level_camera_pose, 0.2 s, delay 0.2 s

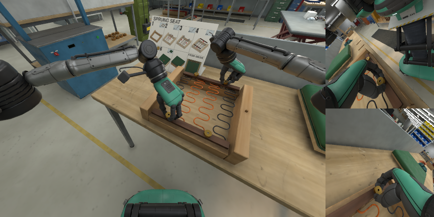R 322 332 460, 4 100 0, 99 -4 10, 16, tips 14 28 124, 24 59 125, 6 59 124, -10 43 56, -22 42 51. L 21 333 249, 3 100 -2, -72 4 70, 17, tips 16 -31 124, 24 -61 124, 7 -63 125, -10 -43 56, -22 -42 51. Base. Head 0 38. Camera 416, 0 77 64, 100 0 0
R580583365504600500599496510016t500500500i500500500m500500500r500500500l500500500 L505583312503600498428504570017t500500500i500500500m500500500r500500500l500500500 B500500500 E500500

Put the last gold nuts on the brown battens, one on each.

R580583365504600500599496517015t500499500i500501500r500499500l501499501 L506583313503600497424504565016t500501500i500499500r499500500
